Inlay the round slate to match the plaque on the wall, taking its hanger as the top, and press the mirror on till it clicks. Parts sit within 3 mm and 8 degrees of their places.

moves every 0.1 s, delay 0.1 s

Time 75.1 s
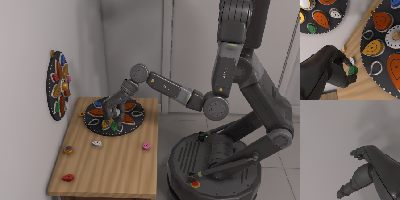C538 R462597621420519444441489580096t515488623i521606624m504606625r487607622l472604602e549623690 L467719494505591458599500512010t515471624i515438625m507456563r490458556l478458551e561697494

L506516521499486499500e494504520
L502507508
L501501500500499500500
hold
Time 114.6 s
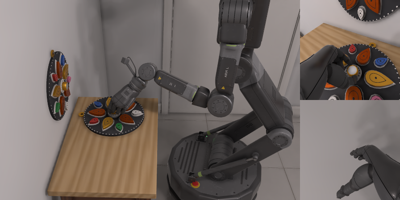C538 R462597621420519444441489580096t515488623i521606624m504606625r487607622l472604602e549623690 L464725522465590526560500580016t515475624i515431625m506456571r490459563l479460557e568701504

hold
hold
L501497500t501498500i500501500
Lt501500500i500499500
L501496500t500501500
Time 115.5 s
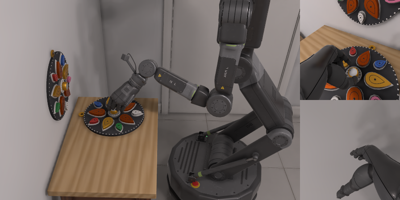C538 R463597621420519444441489580096t515488623i521606624m504606625r487607622l472604602e549623690 L464720522465590526560500580020t515478624i516429625m506456571r490459563l479460557e567701504

L509476485t500517500i499483500m500500502r500500502l500501502
L513472477t500518500i499483500m500500502r500500502e502496482
L516466472t500512500i500489500r500501501e502494478
L518463470l501500501e502493477
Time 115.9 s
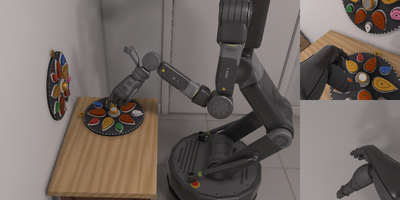C538 R462597621420519444441489580096t515488623i521606624m504606625r487607622l472604602e549623690 L468708515465590526560500580049t515497625i515409626m506456574r490459565l478461559e567700499

L518463470e501492479
L514470476e499493483
L510478483
L506489492
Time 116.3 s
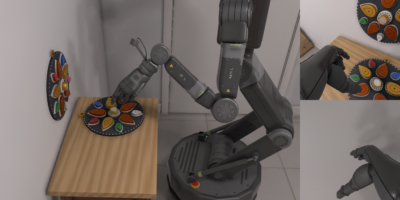C538 R463596621420519444441489580096t515488623i521606624m504606625r487607622l472604602e549623690 L475694503465590526560500580054t515501625i515406626m506456574r490460566l479461560e568697490

L502496498
hold
hold
hold
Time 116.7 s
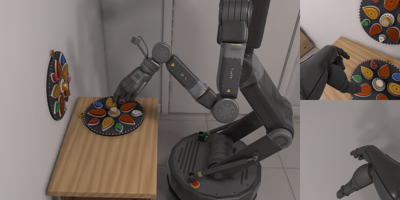C538 R463597621420519444441489580096t515488623i521606624m504606625r487607622l472604602e549623690 L476692502465590526560500580054t515501625i515406625m506456574r490460566l479461560e568696489

hold
hold
hold
hold
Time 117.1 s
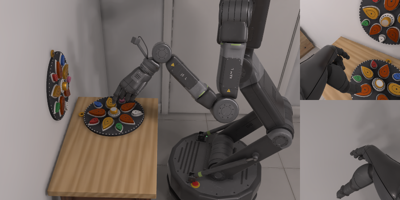C538 R463596621420519444441489580096t515488623i521606624m504606625r487607622l472604602e549623690 L475692502465590526560500580054t515501625i515406625m506456574r490460566l479461560e568696489

hold
hold
hold
hold
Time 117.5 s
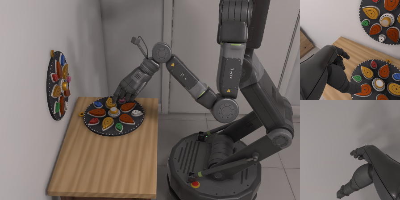C538 R463596621420519444441489580096t515488623i521606624m504606625r487607622l472604602e549623690 L475692502465590526560500580054t515501625i515406625m506456574r490460566l479461560e568696489

done
